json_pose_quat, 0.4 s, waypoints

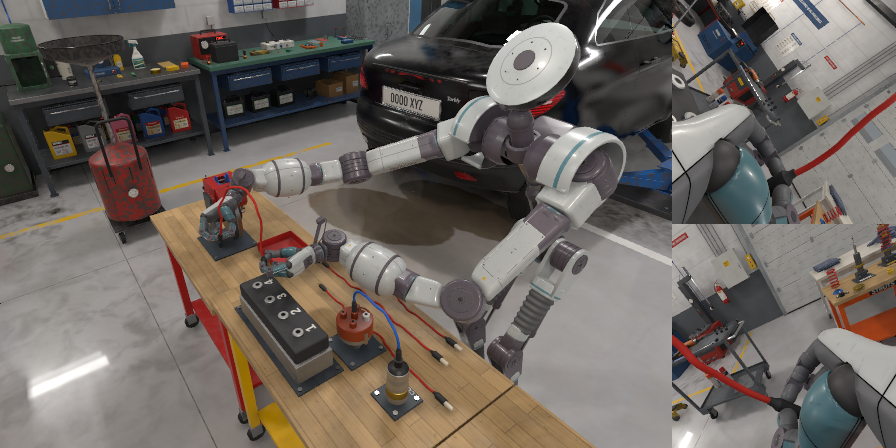R 974 -372 223, 11 84 -53, 99 -13 0, 0, tips 23 44 132, 28 70 135, 9 56 79. L 896 -195 218, 89 -46 -1, -46 -89 -1, 2, tips 25 -42 132, 27 -74 134, 9 -56 79. Base. Camera 1139 884 1009, -36 -77 -52, -90 44 -4
{"right": {"position": [0.974, -0.372, 0.223], "rotation": [0.322, -0.658, -0.576, -0.364], "gripper": 0.000, "thumb": [0.023, 0.044, 0.132], "index": [0.028, 0.070, 0.135], "middle": [0.009, 0.056, 0.079]}, "left": {"position": [0.896, -0.195, 0.218], "rotation": [0.164, 0.688, -0.172, 0.686], "gripper": 0.002, "thumb": [0.025, -0.042, 0.132], "index": [0.027, -0.074, 0.134], "middle": [0.009, -0.056, 0.079]}, "base": [0.000, 0.000, 0.000]}

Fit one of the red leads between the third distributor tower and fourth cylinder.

{"right": {"position": [0.971, -0.372, 0.222], "rotation": [0.286, -0.688, -0.569, -0.348], "gripper": 0.001, "thumb": [0.029, 0.068, 0.119], "index": [0.032, 0.047, 0.119]}, "left": {"position": [0.923, -0.211, 0.190], "rotation": [0.164, 0.687, -0.172, 0.686], "gripper": 0.000, "thumb": [0.029, -0.065, 0.121], "index": [0.032, -0.051, 0.119]}}
